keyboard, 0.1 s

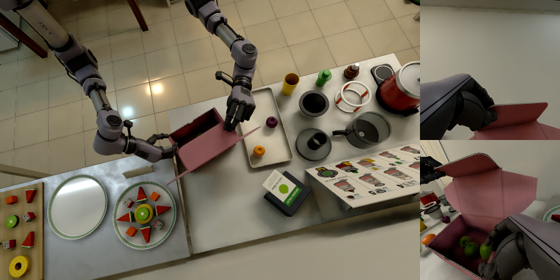R -234 819 258, 48 68 56, 66 15 -74, 31, tips 15 24 124, 22 69 125, 5 69 125, -11 40 66, -27 38 60. L -16 672 255, -39 32 -87, -27 86 43, 0, tips 15 -44 124, 21 -56 125, 5 -55 126, -12 -43 56, -28 -40 51. Base. Camera 938, -10 95 30, 99 10 0

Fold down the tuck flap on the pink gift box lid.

L> f7 k2 l1
